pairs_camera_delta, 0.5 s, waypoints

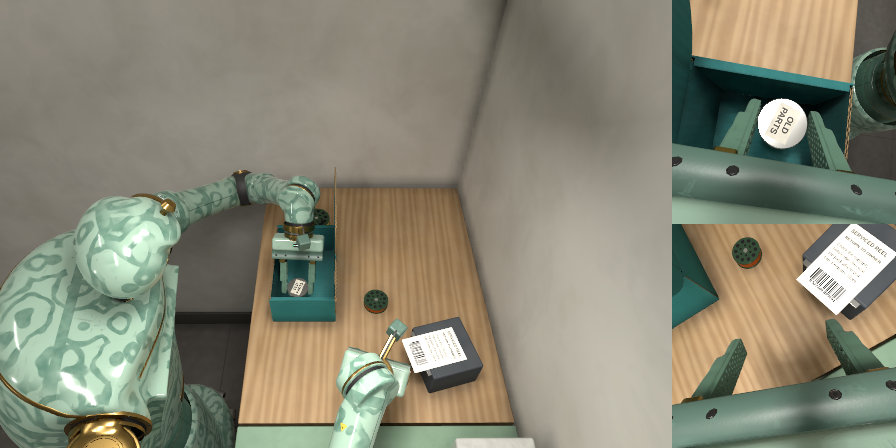R 83 261 904, 18 12 98, 95 25 -20, 84. L -87 144 1082, -4 97 25, -100 -5 3, 48. Base. Camera 986, 1 -66 -75

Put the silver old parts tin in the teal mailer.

R: position x=+0 y=+0 z=+0 | L: position x=+3 y=+32 z=+36 rotation rx=+0.1 ry=+0.0 rz=-0.1 grip=-10 | base forward=+0 left=+0 turn_left=+0.0
